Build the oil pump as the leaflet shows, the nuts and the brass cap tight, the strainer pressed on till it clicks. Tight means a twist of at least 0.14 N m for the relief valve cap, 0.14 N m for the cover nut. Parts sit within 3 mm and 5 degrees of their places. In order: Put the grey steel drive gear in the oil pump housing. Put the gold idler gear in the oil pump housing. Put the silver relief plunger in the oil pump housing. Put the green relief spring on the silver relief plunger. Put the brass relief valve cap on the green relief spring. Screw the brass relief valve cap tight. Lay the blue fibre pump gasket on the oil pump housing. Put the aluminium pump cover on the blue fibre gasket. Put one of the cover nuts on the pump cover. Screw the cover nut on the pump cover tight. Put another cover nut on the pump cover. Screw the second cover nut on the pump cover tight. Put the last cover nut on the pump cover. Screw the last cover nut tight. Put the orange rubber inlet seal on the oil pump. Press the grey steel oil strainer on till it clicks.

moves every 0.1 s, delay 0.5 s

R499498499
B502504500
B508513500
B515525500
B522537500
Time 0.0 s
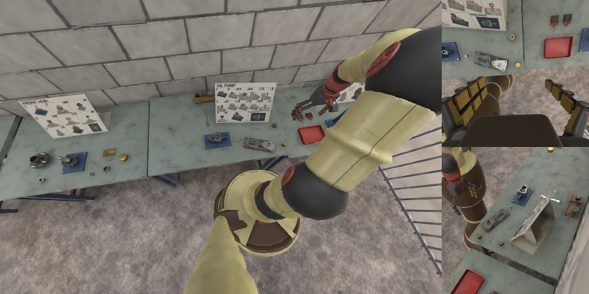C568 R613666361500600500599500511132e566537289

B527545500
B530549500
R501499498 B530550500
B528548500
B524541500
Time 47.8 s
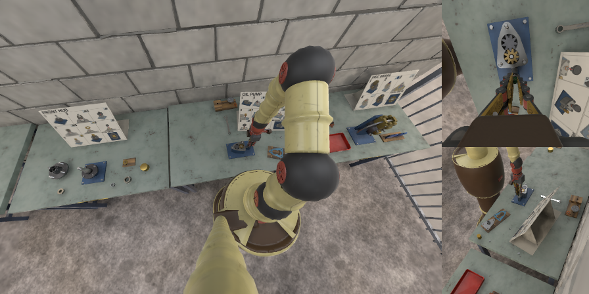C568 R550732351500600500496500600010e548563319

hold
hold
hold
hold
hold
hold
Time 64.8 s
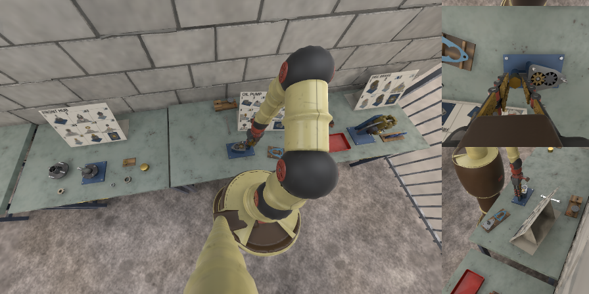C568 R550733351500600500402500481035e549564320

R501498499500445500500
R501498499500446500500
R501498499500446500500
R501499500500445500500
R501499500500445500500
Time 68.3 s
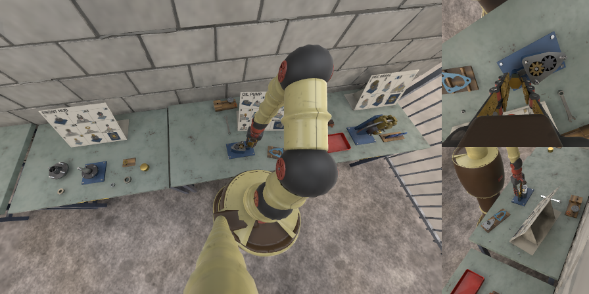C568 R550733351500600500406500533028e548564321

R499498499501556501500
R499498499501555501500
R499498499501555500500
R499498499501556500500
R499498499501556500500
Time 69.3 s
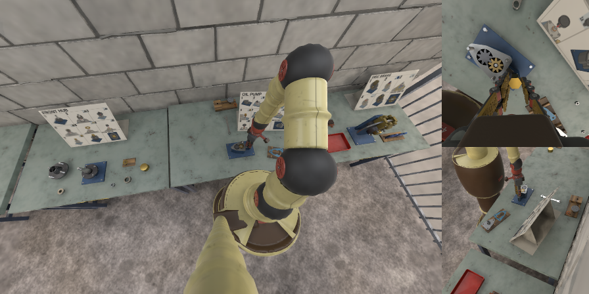C568 R550733351500600500573500568028e548564321

R499498500500556500500
R499498500500556499500
R499498500500555499500
R499498500500555500500
R499498500500555500500
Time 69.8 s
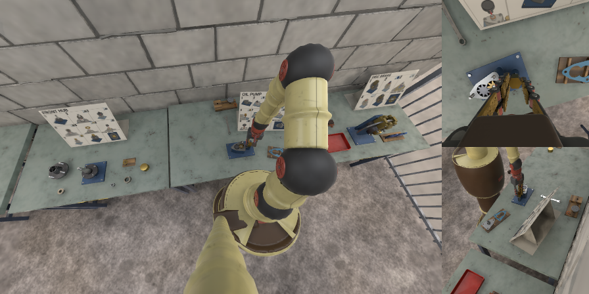C568 R550733351500600500596500472028e549564321

R499498500500555500500
R499498500500556500500
R499498500500556500500
R499498500500555500500
R500498500500555500500
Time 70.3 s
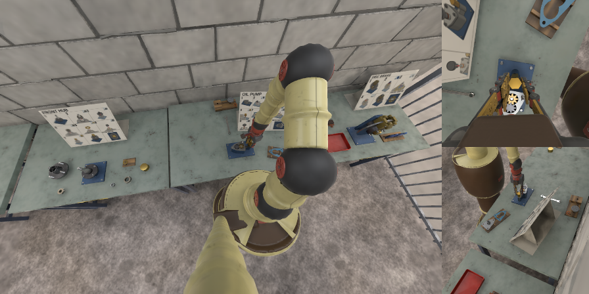C568 R550733351500600500524500403028e549564322

R500498500500555500500
R500498499500552500514
R500498499500532501512
Re499504495
hold
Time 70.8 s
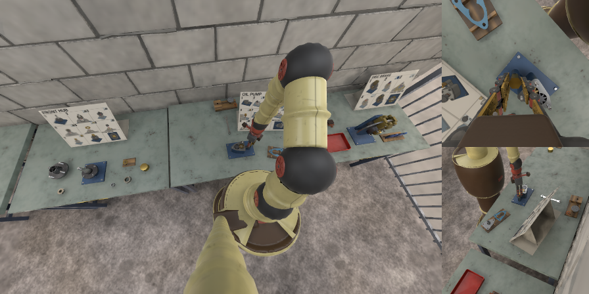C568 R550733351500600501429501430028e548564322

R500498499500496500500
R500499499500477500500
R500499499500456500500
R501499499500447500500
R501499499500445500500
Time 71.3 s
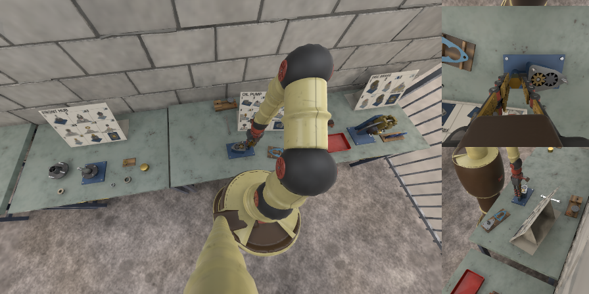C568 R550733351500600501402500482032e548564321

R501499499500445500500
R501498499500445500500
R501498499500445500500
R500499499500445500500
R500499499500445500500
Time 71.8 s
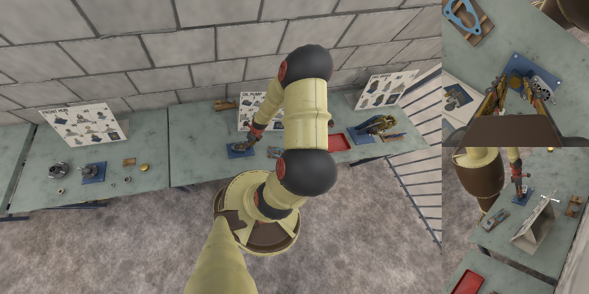C568 R550733351500600501433501426040e548564321

R501499499500445500500
R501499499500445500500
R501499499500445500500
R500498499500445500500
R500498499500446500500
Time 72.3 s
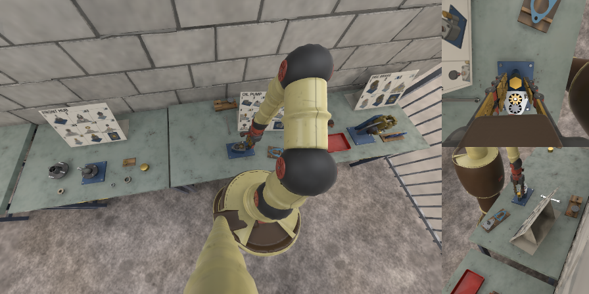C568 R550733351500600501529501404040e548564321

R500498499500446500500
R501499500500445500500
R501499500500445500500
R500499499500445500500
R500498499500445500500
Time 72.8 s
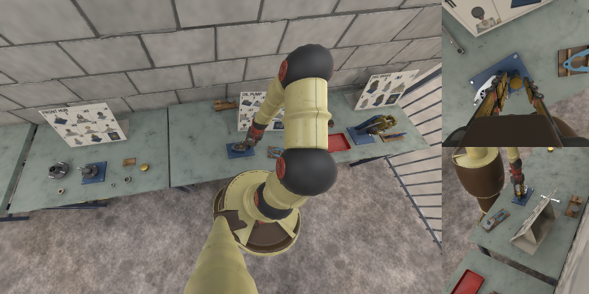C568 R550733351500600501597500477040e549564321

R500498499500445500500
R500499499501445500500
R500499499501445500500
R501498499500445500500
R501498499500445500500
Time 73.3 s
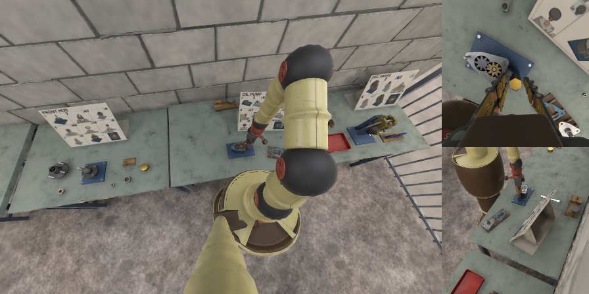C568 R550733351500600500570500571040e549564321

R500499499500445500500
R500499499500446500479
R500498499500446500500
R500498498500449500500
R500499498500468500500
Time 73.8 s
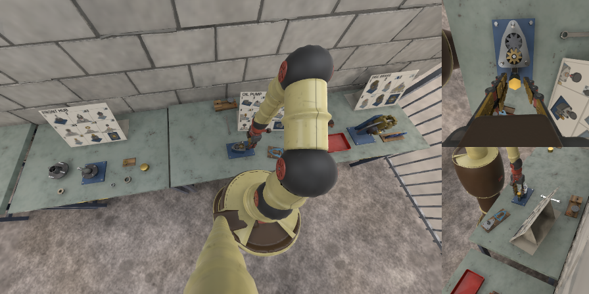C568 R550733351500600500474500597040e549564321

R501499499500489500500
hold
hold
hold
R500498499501500500500
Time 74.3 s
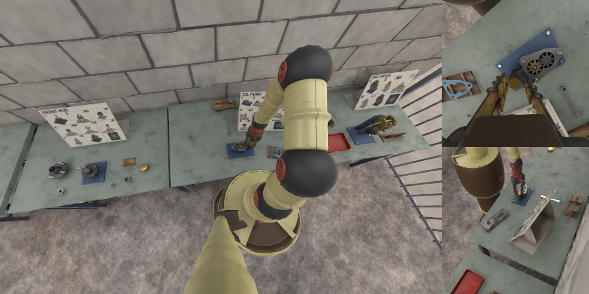C568 R550733351500600500406500533034e548564321

hold
hold
hold
hold
R500499500500523500500
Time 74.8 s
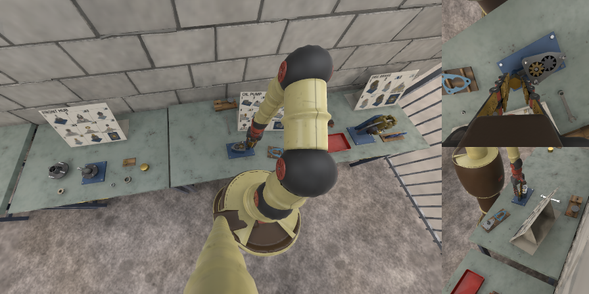C568 R550733351500600500405500530028e548564321

R500499500500546500500
R500499500500555500500
R500499500500555500500
R500499500500555500500
R500499500500555500500
R500499499500555500500
R500499499500556500500
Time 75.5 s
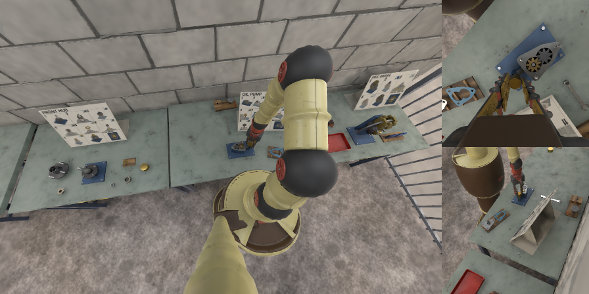C568 R550733351500600500420500559028e548564321

R500499499500556500500
R500499499500555500500
R500499499500555500500
R500499499500555500500
R500499499500555500500
